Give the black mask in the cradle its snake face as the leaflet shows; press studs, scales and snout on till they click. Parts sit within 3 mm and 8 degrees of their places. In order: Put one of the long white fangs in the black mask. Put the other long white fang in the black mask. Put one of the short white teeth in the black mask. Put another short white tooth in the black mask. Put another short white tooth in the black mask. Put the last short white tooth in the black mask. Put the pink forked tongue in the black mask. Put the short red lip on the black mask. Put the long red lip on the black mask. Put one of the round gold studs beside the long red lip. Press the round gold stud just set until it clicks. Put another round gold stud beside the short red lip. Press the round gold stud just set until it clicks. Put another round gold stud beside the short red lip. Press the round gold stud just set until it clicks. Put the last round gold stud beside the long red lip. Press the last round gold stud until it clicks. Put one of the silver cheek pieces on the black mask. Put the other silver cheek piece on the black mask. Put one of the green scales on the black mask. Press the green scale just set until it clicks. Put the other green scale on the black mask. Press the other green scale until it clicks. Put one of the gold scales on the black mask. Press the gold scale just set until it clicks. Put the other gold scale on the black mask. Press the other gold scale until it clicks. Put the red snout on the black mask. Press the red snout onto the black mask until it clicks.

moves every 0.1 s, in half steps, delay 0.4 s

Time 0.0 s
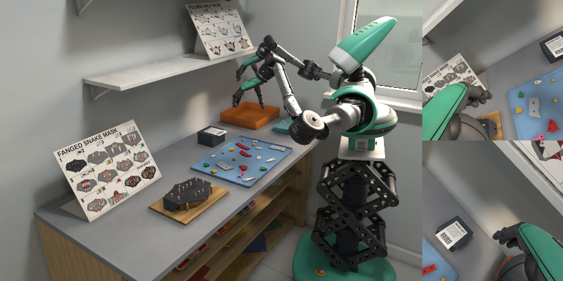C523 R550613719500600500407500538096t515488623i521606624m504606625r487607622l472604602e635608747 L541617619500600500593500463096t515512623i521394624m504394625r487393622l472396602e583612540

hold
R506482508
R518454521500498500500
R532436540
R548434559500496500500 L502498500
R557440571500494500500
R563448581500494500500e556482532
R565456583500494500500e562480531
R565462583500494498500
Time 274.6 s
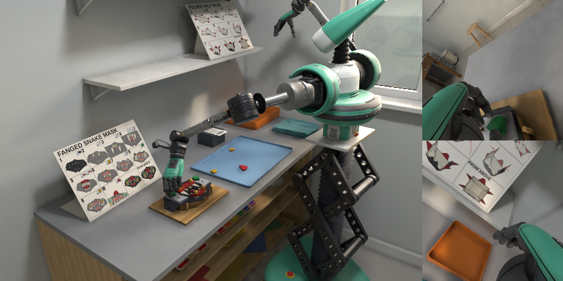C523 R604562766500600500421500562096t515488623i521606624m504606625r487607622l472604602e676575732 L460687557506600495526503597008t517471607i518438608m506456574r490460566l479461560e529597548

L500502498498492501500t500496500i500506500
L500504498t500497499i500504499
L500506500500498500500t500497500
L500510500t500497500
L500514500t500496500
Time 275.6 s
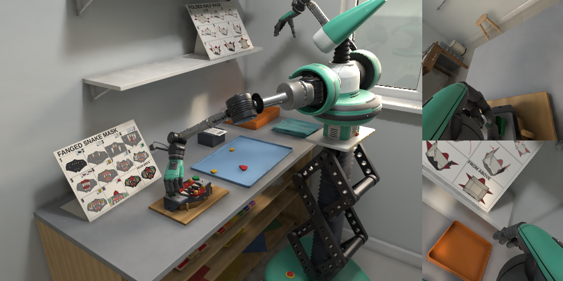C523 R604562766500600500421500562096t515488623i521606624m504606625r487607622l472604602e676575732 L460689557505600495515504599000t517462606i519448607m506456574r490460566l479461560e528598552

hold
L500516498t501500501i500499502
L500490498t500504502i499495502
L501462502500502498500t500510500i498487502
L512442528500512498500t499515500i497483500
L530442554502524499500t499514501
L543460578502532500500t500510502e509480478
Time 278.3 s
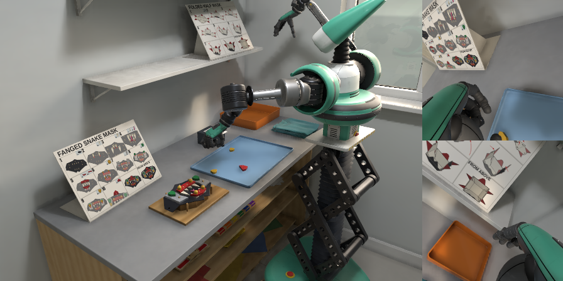C523 R604562766500600500421500562096t515488623i521606624m504606625r487607622l472604602e676575732 L502678642502600498598499519019t517477607i517429608m506456574r490460566l479461560e522593570

L543548588504538501500e512524573
L541546586504536501500e516528570
L538542581501534502500e520528564
L533536568501528502500e519526552
L525528551502522500500e516518539
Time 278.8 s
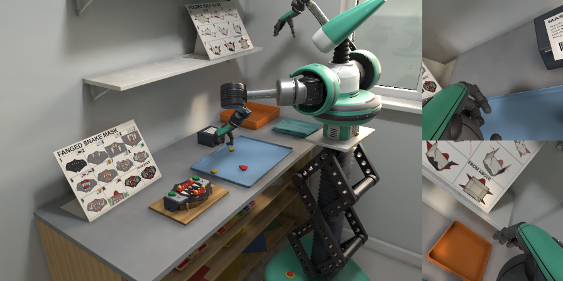C523 R604562766500600500421500562096t515488623i521606624m504606625r487607622l472604602e676575732 L515687667501600498599499483019t517477606i517429608m506456574r490460566l479461560e522597590

L512514528502512500500
hold
L499500498
hold
hold
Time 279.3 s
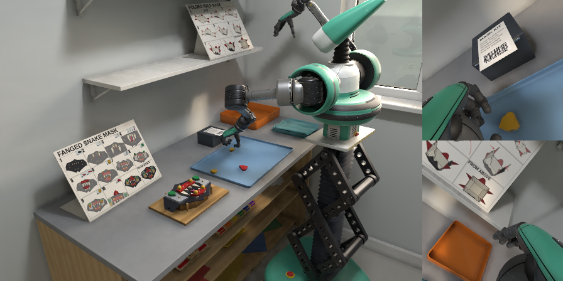C523 R604562766500600500421500562096t515488623i521606624m504606625r487607622l472604602e676575732 L525698686500600499590499456019t517477606i517429608m506456574r490460566l479461560e527604606

hold
L501510504
L502522509
L503528507
L501526502
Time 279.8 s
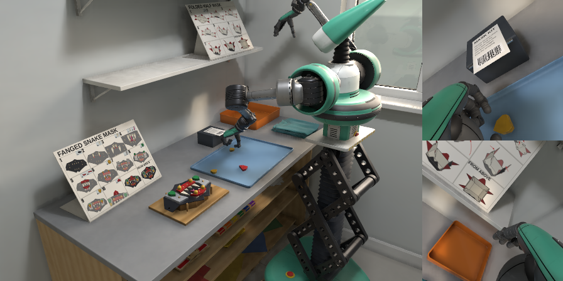C523 R604562766500600500421500562096t515488623i521606624m504606625r487607622l472604602e676575732 L525699687500600500589500455019t517477606i517429608m506456574r490460566l479461560e527604607

L500522500
L500516498
L500508500
hold
hold
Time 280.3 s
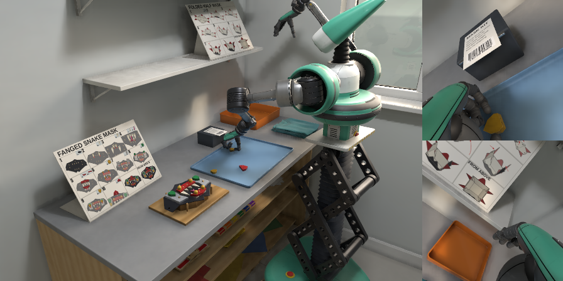C523 R604562766500600500421500562096t515488623i521606624m504606625r487607622l472604602e676575732 L525705689500600500589500455019t517477606i517429608m506456574r490460566l479461560e529608609

hold
L502504499t500497500i500502501
L502502500t501495500i501504501
hold
Li501505500
L502502499i500505500
L502500499i500502500
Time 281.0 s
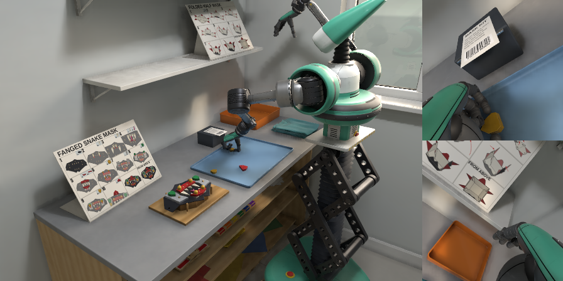C523 R604562766500600500421500562096t515488623i521606624m504606625r487607622l472604602e676575732 L525705689500600500589500455018t517476606i517430607m506456574r490460566l479461560e529609609

L502494499t500499499i500502499m500500499r500500499l500500499
L500484498t500494497i501506497m500500497r500500497l500500497
L500470500l501500497e492478492
L500462500t500497499i501505499m500500497r500500497e491474494
L500474498t500496499m500500497r500500497l501499498e493482494
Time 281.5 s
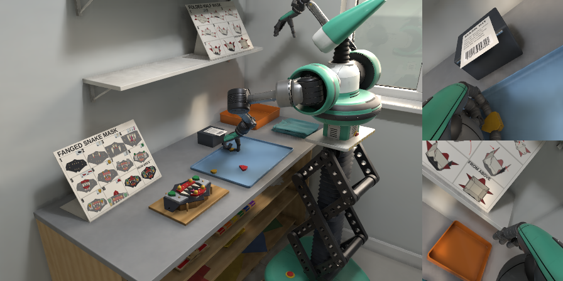C523 R604562766500600500421500562096t515488623i521606624m504606625r487607622l472604602e676575732 L526705689500600500589500455012t517473606i518435608m506456574r490460566l479461560e529609609

Lm500500497l501500498
Lm500500497r500500497l500500498
Lm500500497r500500497l500500498
L499496498
L490486475500494500500m500500497r500499498l500499498
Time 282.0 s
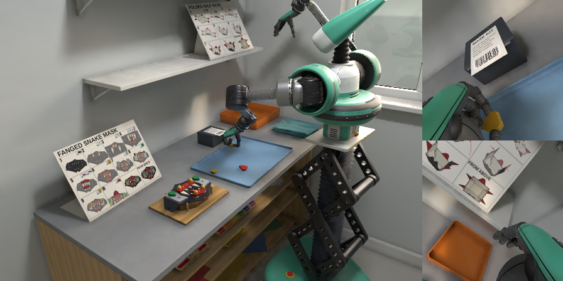C523 R604562766500600500421500562096t515488623i521606624m504606625r487607622l472604602e676575732 L526699689500600500589500455011t517472606i518435608m506456569r490460562l479460556e527605608

L478472447500484500500
L469460425500478498500e476472435
L465454412500474498500i501506497m500499498r500499499l500499499e477464423
L463452405500472498500t501494498i501508497e483466418
L461452402498472500500t500493497i501509496r500499499l500499499
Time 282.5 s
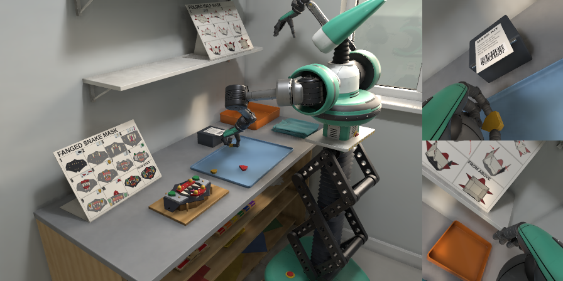C523 R604562766500600500421500562096t515488623i521606624m504606625r487607622l472604602e676575732 L524697685500600500591500458010t517471606i518435608m506456565r490460558l479460553e527604606

L460456402498472500500t500492497r499499499
L460458402499470498500t501491496i502510495
L458466400499470498500t501490496i502511495r499499499e507482409
L459474396498470500500t501489496i502512495r500499499e514486415
L457484395500470500500e520492416
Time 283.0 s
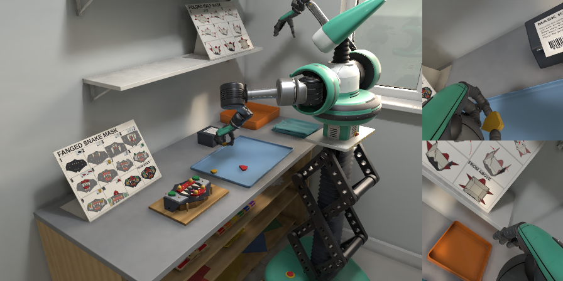C523 R604562766500600500421500562096t515488623i521606624m504606625r487607622l472604602e676575732 L514685661500600500598500481011t517471606i518436608m506455563r490459557l478458551e521596585

L457490395500468498500
L457498395499468498500
L457498395498470500500
L455500395498470500500
L455502395498468500500t501490496i502511495
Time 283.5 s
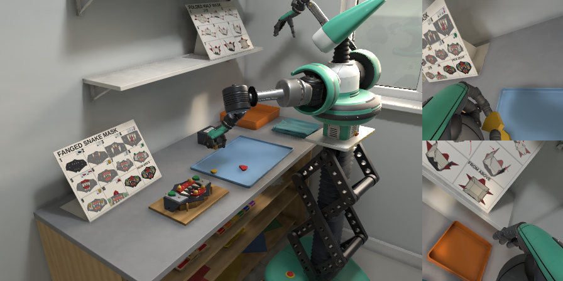C523 R604562766500600500421500562096t515488623i521606624m504606625r487607622l472604602e676575732 L503678634501600501600499508011t517471607i518436608m506455563r490457556l478458551e524592561

L457502395498468500500t501491496i502510495
L457500395498468500500t500495497i501507497
L457500395500470500500i501506497
L457500397500470500500t500495498
L455500397498468500500
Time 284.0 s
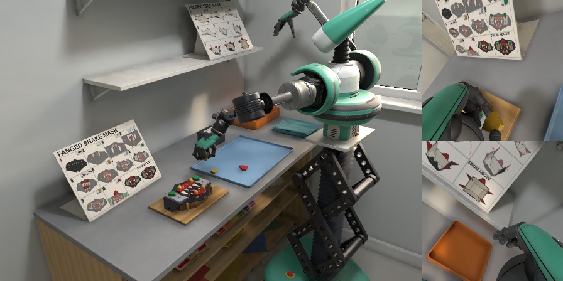C523 R604562766500600500421500562096t515488623i521606624m504606625r487607622l472604602e676575732 L491677606502600500593498537011t517471607i518436608m506455563r490457556l478458551e533594541

L455500395498468500500
L457502395498470500500e525508481
L457502397498470500500
L459512404500472500500i501507497
L465526414500474500500
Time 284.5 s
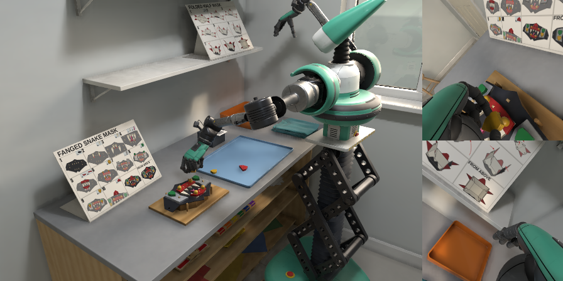C523 R604562766500600500421500562096t515488623i521606624m504606625r487607622l472604602e676575732 L479677578502600500579498562011t518471607i518436608m506455563r490457556l478458551e542594529

L478540445498484500500t500494497i502508496
L491546479498494500500t500492497i502509496
L499532498t500491496i502510495
Lt500490496i501511495
Lt500491496i501510495
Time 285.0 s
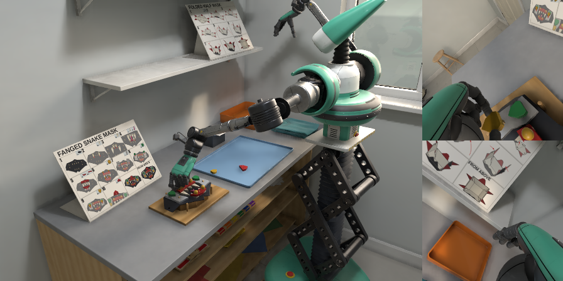C523 R604562766500600500421500562096t515488623i521606624m504606625r487607622l472604602e676575732 L469681552503600501560498580011t518471607i518436608m506455563r490457556l478458551e545595526

Lt500495498i501507497
Li501506497
L500504498501500504500
L500508498
L502506499
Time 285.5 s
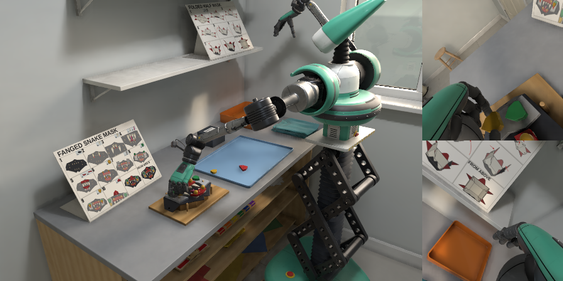C523 R604562766500600500421500562096t515488623i521606624m504606625r487607622l472604602e676575732 L468687551503600500560498580011t517471607i517436608m506455563r490457556l478458551e543595529

L502500500500500502500
hold
hold
L500500498498500501500
L499502498495502505500
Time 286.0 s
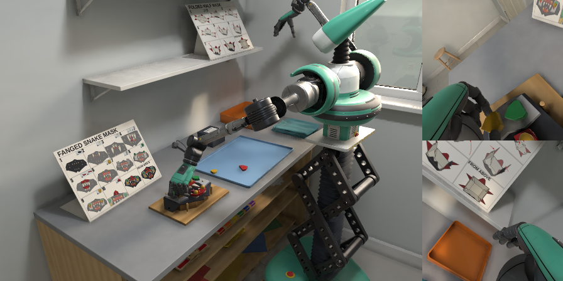C523 R604562766500600500421500562096t515488623i521606624m504606625r487607622l472604602e676575732 L468688551501600501560499580011t517471607i518436608m506455563r490457556l478458551e543595529

L500508500
L500512500498500501500
L500514500
L500514500
hold
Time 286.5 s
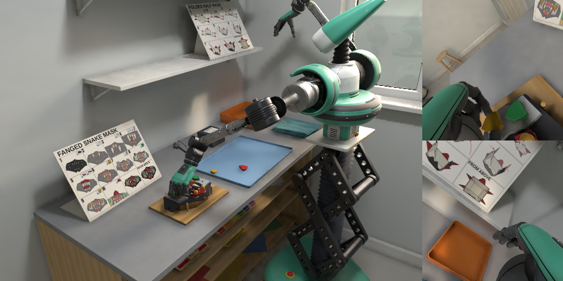C523 R604562766500600500421500562096t515488623i521606624m504606625r487607622l472604602e676575732 L468688551498600498561502580011t517471607i518436608m506455563r490457556l478458551e543595529

Li501507497
Lt501494498i502508497
Lt501493497i502509496
Lt500494498i501507497
Lt500498499i500502499
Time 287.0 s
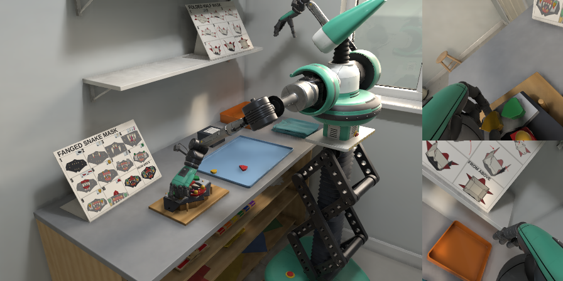C523 R604562766500600500421500562096t515488623i521606624m504606625r487607622l472604602e676575732 L468691551498600498560503580011t517471606i518436608m506455563r490457556l478458551e541595530

L500500500t500501500i500499500
Lt500502500i500499500
Lt499503500i499498500
Lt499503501i499498500
L500498500t499503500i499497500
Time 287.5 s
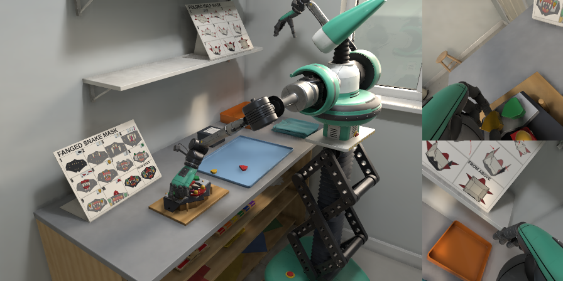C523 R604562766500600500421500562096t515488623i521606624m504606625r487607622l472604602e676575732 L468691551498600498560503580011t517471606i518435608m506455563r490457556l478458551e541595530

L500490500
L500482500i500498500m500500502r500501501l500501501
L500478500m500501506r500503503l500500503
L500480500t501500500m500502507r500502506l500501504
L500488500m500501507l501503504
Lm500500506r500500503l501502505
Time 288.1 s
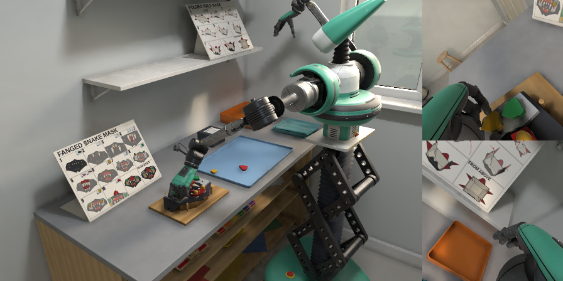C523 R604562766500600500421500562096t515488623i521606624m504606625r487607622l472604602e676575732 L468690551498600498560503580017t516476606i517431608m506455563r490457556l478458551e542595530

Lr500500502
Lr500500502
Lt500497500i500503500m500500501r500500504l500500502
L500498500t500495500i500505500
hold
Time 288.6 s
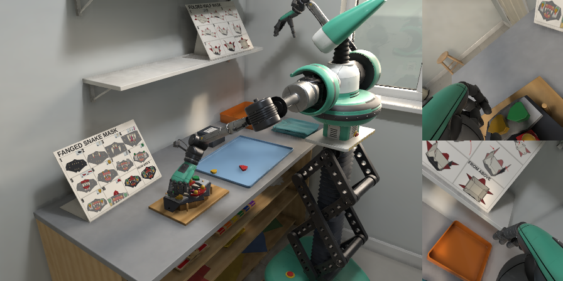C523 R604562766500600500421500562096t515488623i521606624m504606625r487607622l472604602e676575732 L468687551498600498560503580017t517476606i517430608m506457572r490460562l478461556e543595528

L500500500i500505500
L498504500t500498500i500505500
Li501505500
Lt501498500i501505500
L500502498t501497500i501505500
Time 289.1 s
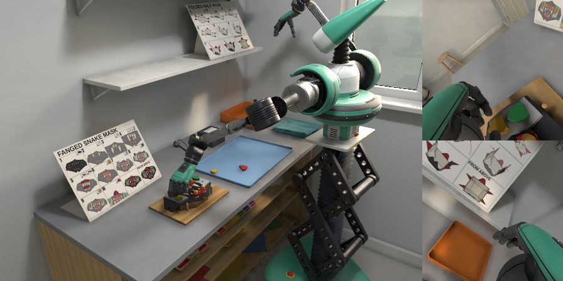C523 R604562766500600500421500562096t515488623i521606624m504606625r487607622l472604602e676575732 L468687551498600498560503580011t517472606i517434608m506457574r490460566l478461560e543595528

Lt500496500i500505500
L498502500t499496500i500505500
Lt500496500i501505500
L500504500t500497500i501505500
L500508500t500497500i500503499
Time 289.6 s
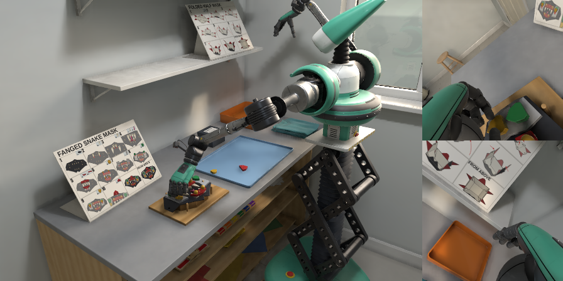C523 R604562766500600500421500562096t515488623i521606624m504606625r487607622l472604602e676575732 L468687550498600498560503580005t518469607i519442608m506457574r490460566l478461560e543595529

L500512500t500497499
L502516500t500497500
L502520500t500497501
L500524498t500497501
Lt500497501
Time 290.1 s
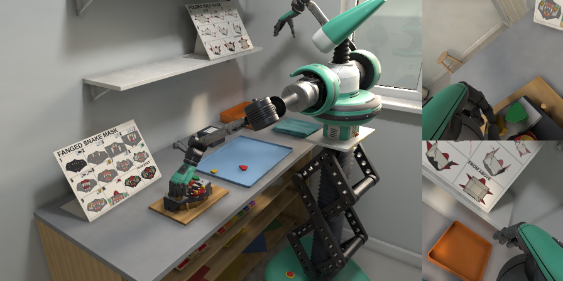C523 R604562766500600500421500562096t515488623i521606624m504606625r487607622l472604602e676575732 L467688550498600497560503580000t517463607i519449608m506457574r490460566l478461560e542595529

hold
hold
L501494496t500505502i499494502
L502466500499502496500t501512502i498487502
L506446518500510498500t500516500i498482500
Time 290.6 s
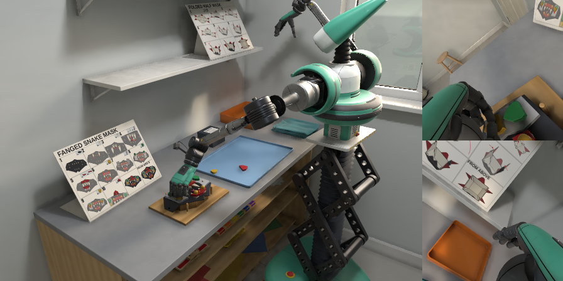C523 R605562766500600500421500562096t515488623i521606624m504606625r487607622l472604602e676575732 L467689551497600498560504580000t517460605i519448606m506457574r490460566l478461560e542595530

L516442539500522500500t499514500i498485500
L526458554500530500500t499509500
L528478562500534500500i500497500
L527494566500536500500
L526500566500536498500
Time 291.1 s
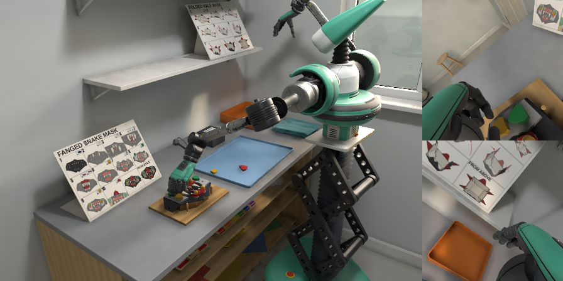C523 R603562766500600500421500562096t515488623i521606624m504606625r487607622l472604602e676575732 L468683552499600498562502578008t518470607i518436608m506457574r490460566l478461560e545595527

L527500566500536498500
L529498567500536498500
L529498567502536499500
L529498567502536499500
L529500567500538500500
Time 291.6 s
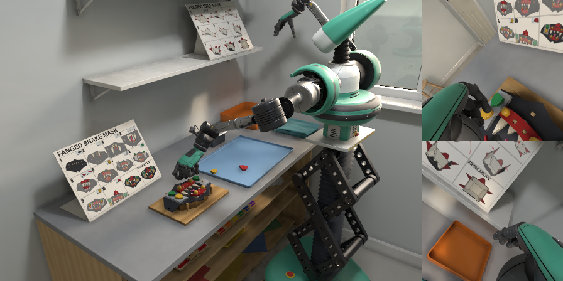C523 R604562766500600500421500562096t515488623i521606624m504606625r487607622l472604602e676575732 L475678568498600498583503555021t517478607i517428608m506457574r490460566l478461560e548594524

L527500566500538500500
L528500564502536499500
L528500564502536499500
L529500567500536500500
L527504566500536500500
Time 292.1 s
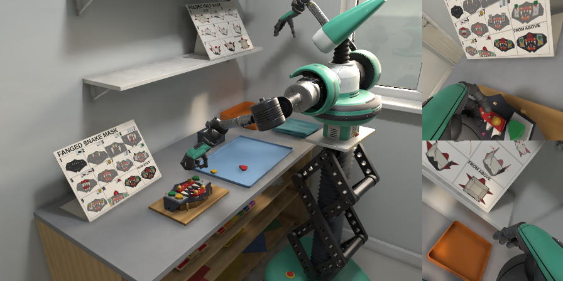C523 R604562766500600500421500562096t515488623i521606624m504606625r487607622l472604602e676575732 L483677586499600498597502524021t517479607i517428608m506457574r490460566l478461560e547594525

L528510564502536500500
L528518564502536499500
L527532566502536499500
L526546564500536500500
L525560559500532500500e461510550
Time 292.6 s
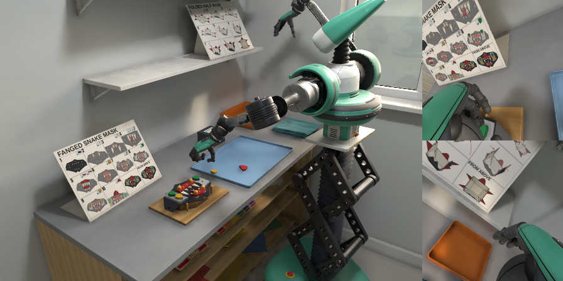C523 R604562766500600500421500562096t515488623i521606624m504606625r487607622l472604602e676575732 L490678604499600499600501491021t517479607i517428608m506457574r490460566l478461560e543594529

L521568550502528500500e462510555
L516560539502522500500e470510548
L512548528500516500500e479512536
L507526514e492512517
L503508505502502500500e500506502
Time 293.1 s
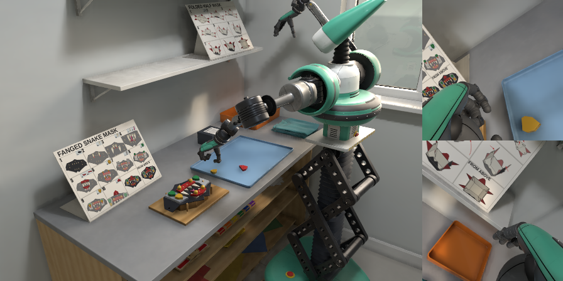C523 R604562766500600500421500562096t515488623i521606624m504606625r487607622l472604602e676575732 L498688621500600499591500459021t517479607i517428608m506457574r490460566l478461560e535596539

L500500498e500498498
hold
hold
L499510498
L497520493
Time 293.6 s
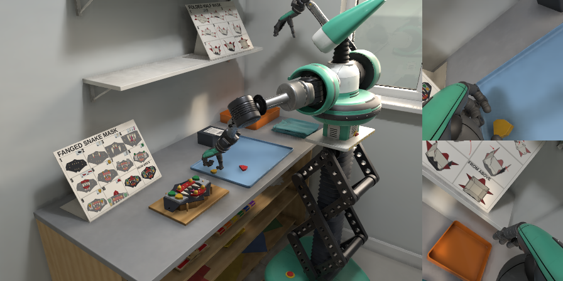C523 R604562766500600500421500562096t515488623i521606624m504606625r487607622l472604602e676575732 L500699628500600500585500448021t517479607i517428608m506457574r490460566l478461560e530599547

L499526496
L500526498
L500522500
L500516500
L500508500
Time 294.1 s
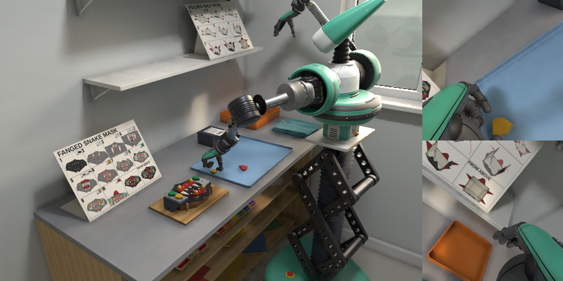C523 R604562766500600500421500562096t515488623i521606624m504606625r487607622l472604602e676575732 L500701627500600500585500448021t517479607i517428608m506457574r490460566l478461560e530599547

hold
hold
Li499500501
Lt501497500i500502501
L500504500t501495500i500505500
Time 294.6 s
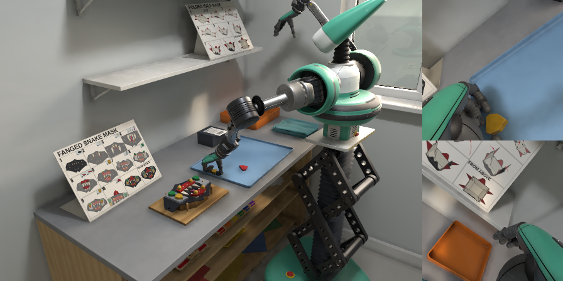C523 R604562766500600500421500562096t515488623i521606624m504606625r487607622l472604602e676575732 L500705627500600500586501448021t516478606i517428607m506457574r490460566l478461560e529601550

L500502500
Li500504500
L500500498i500504501
Li500504501
Lt500502500i500500501
L500494500t500498499i501503499m500500499r500500499l501500499
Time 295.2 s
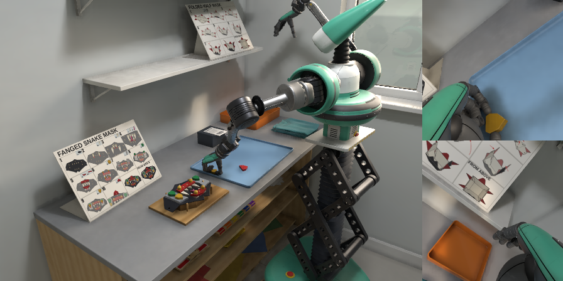C523 R604562766500600500421500562096t515488623i521606624m504606625r487607622l472604602e676575732 L500705627500600500585500448015t517475606i517432607m506457574r490460566l478461560e529601550

L502484500t500493497i501506497m500500497r500500497l501500497
L500470500t501490496i502509495
L500462500t500492497m500500497r500500497l501500497
L500474500t501490497i502511496m500500497r500500497l501500497
L502490500m500500497
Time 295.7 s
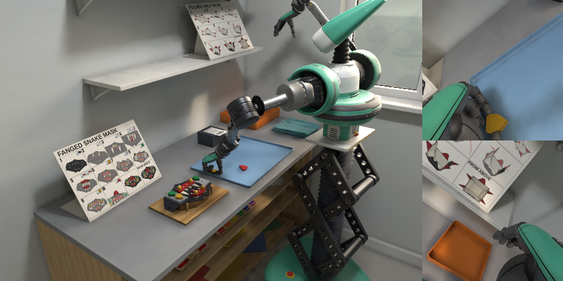C523 R604562766500600500421500562096t515488623i521606624m504606625r487607622l472604602e676575732 L500704627500600500585500448013t517474606i518435608m506457574r490460566l479461559e529601549

Lm500500497r500500497l500500498
Lt500490496m500500497r500500497l500500498
L499498498500502500500
L497480487499512498500m500500497r500499498l500499498
L493460476499522498500
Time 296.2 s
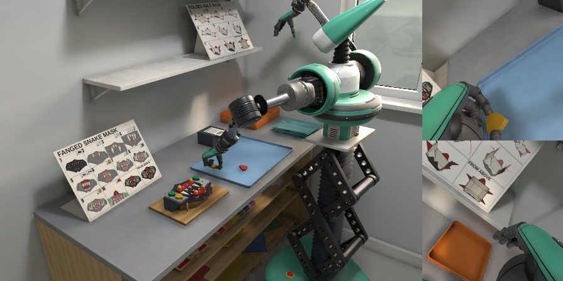C523 R604562766500600500421500562096t515488623i521606624m504606625r487607622l472604602e676575732 L500699627500600500585501448011t518472606i518435608m506457569r490460561l479461555e530599546

L491444467500528500500
L491438461500534498500m500499498r500499499l500499499
L489440458500538498500
L489446458500538498500
L487458458499538498500r499499499l500499499
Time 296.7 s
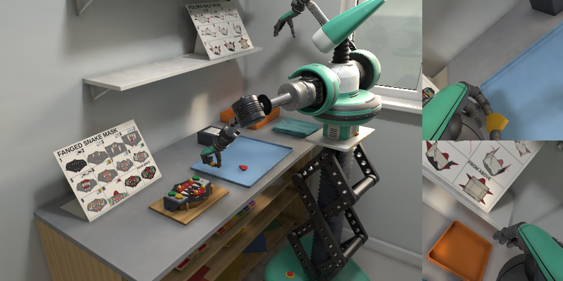C523 R604562766500600500421500562096t515488623i521606624m504606625r487607622l472604602e676575732 L499693623501600499579499439011t518472607i518435608m506457565r490460558l479460552e533597541

L487470460499538498500
L487482458500540498500
L487490458500540498500m500499500r500498499
L487496458500538498500e509508496
L489498458501538496500
